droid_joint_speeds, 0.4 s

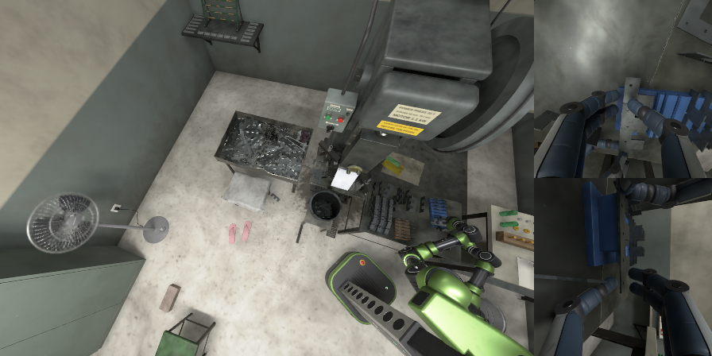R joints -11 22 75 23 -73 -46, 702 34 747, 55 78 -30, 17 25 95, 16, tips 0 -17 145, 12 16 146, -12 16 147. L joints -16 23 91 -32 -89 -131, 626 124 763, 0 0 -100, 77 64 0, 11, tips 0 15 145, 12 -13 146, -12 -13 147. Torso joints 472. Base. Camera -281 757 2167, 15 31 -94, 76 -64 -9

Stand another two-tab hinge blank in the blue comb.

[0.00, 0.00, 0.00, 0.00, 0.00, 0.00, 0.87, 0.000, 0.000, 0.000, 0.000, 0.000, 0.000, 0.000, 0.000, 0.000, 0.01, 0.01, 0.06, 0.00, -0.05, -0.04, 0.91, 0.000, 0.000, 0.000, 0.000, 0.000, 0.000, 0.000, 0.000, 0.000, 0.000, 0.000, 0.000, 0.000]
